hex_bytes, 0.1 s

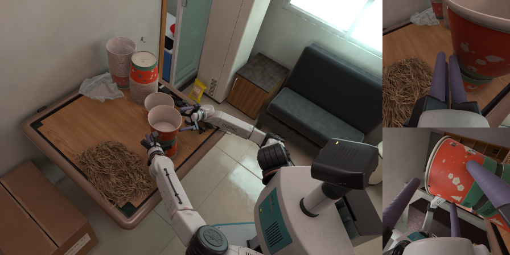R 74 1058 846, -72 -41 -56, -69 46 56, 105. L -53 1098 747, -28 39 87, 92 -13 36, 11. Camera 1278, 11 79 60, 99 -14 0

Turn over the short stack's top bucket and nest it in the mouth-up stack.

7E88127F880080080018E7E77FD801800800800E5B
